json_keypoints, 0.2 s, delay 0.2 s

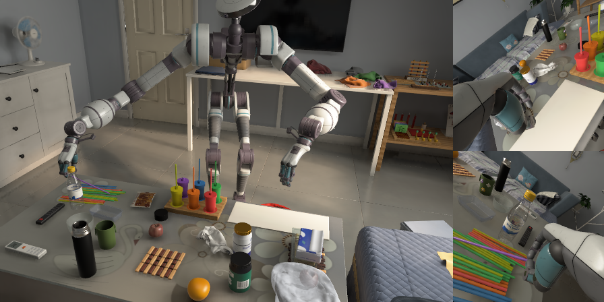R 540 -845 98, 7 -2 -100, 97 -24 7, 0, tips 25 48 133, 27 68 135, 9 55 83. L 799 209 219, 0 0 -100, -77 64 0, 21, tips 21 -37 153, 30 -79 155, 6 -79 155. Camera 2145 -167 967, -91 7 -41, 6 100 3
{"right": {"points": [531.5, -843.1, 217.3, 530.2, -842.8, 96.9, 549.6, -847.6, 98.4], "thumb": [24.6, 47.5, 132.6], "index": [27.5, 68.1, 134.9], "middle": [8.8, 54.6, 83.2]}, "left": {"points": [798.7, 209.9, 339.1, 783.0, 222.7, 219.1, 814.5, 196.2, 219.2], "thumb": [21.1, -37.3, 152.8], "index": [30.2, -79.1, 154.6], "middle": [5.6, -78.8, 154.5]}}

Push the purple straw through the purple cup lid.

{"right": {"points": [531.7, -839.9, 228.9, 530.5, -838.9, 108.5, 549.9, -843.8, 110.0], "thumb": [24.2, 49.6, 131.7], "index": [27.6, 66.4, 134.0], "middle": [8.8, 54.5, 83.5]}, "left": {"points": [798.9, 209.9, 339.3, 783.0, 223.0, 219.3, 815.0, 196.1, 219.4], "thumb": [21.0, -37.0, 152.9], "index": [30.2, -79.3, 154.6], "middle": [5.6, -79.0, 154.6]}}
